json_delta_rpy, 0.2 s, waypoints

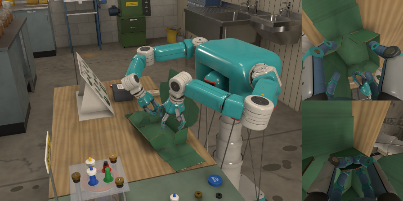R 412 -81 64, -53 9 -84, -62 63 46, 1, tips 0 -7 121, 7 0 122, 0 8 122, -6 0 122. L 448 181 153, 5 -35 -93, 87 47 -13, 86, tips 0 50 123, 49 0 123, 0 -50 123, -49 0 123. Base. Camera 911 1197 777, -32 -85 -43, -93 37 -3

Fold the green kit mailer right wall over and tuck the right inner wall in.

{"right": {"position": {"x": 2.2, "y": 0.6, "z": -7.2}, "rotation": {"roll": -0.2, "pitch": 2.2, "yaw": -0.3}, "grip": 0.00, "thumb": {"thumb_x": 0.0, "thumb_y": 24.1, "thumb_z": -19.0}, "index": {"index_x": -39.0, "index_y": 2.0, "index_z": -45.0}, "middle": {"middle_x": 1.0, "middle_y": -40.0, "middle_z": -46.5}, "ring": {"ring_x": 38.0, "ring_y": 2.0, "ring_z": -46.0}}, "left": {"position": {"x": -6.8, "y": 57.9, "z": -9.8}, "rotation": {"roll": -6.5, "pitch": -6.1, "yaw": -10.0}, "grip": 0.69, "index": {"index_x": 0.4, "index_y": 0.0, "index_z": 0.0}, "middle": {"middle_x": 0.0, "middle_y": -0.5, "middle_z": 0.0}, "ring": {"ring_x": -0.3, "ring_y": 0.0, "ring_z": 0.1}}, "base": {"forward": 0.1, "left": 0.0, "turn_left": 0.0}}
